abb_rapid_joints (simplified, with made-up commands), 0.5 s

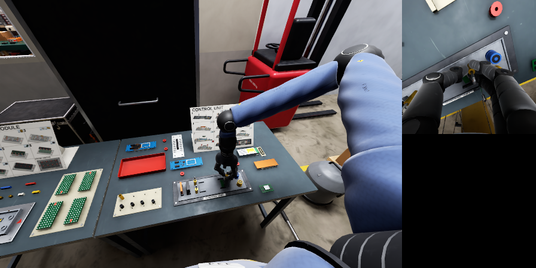R joints 100 42 -127 126 -66 -9 -69, 547 -246 53, -5 -7 -100, -51 -86 9, 0, tips 0 -12 176, 15 9 178, -15 12 178. Torso joints 809. Base. Head -12 43. Camera 138 -23 780, 71 -14 -68, -20 -98 0
MoveAbsJ [100.2,41.5,-126.7,126.5,-65.8,-9.2,-68.6], v10, fine, tool0;
g_MoveTo 0.2;
Set_thumb [0.0,-11.9,176.2];
Set_index [15.2,9.0,177.6];
Set_middle [-15.2,12.5,177.9];
Set_torso [809.1];
Set_base [0.0,0.0,0.0];
Set_head [-11.5,42.9];

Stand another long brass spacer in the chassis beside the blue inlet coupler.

MoveAbsJ [100.3,41.6,-126.7,126.5,-65.9,-9.2,-68.7], v10, fine, tool0;
g_MoveTo 12.7;
Set_thumb [0.0,-17.6,176.2];
Set_index [15.2,17.2,177.5];
Set_middle [-15.2,17.1,177.7];
Set_head [-11.7,43.0];
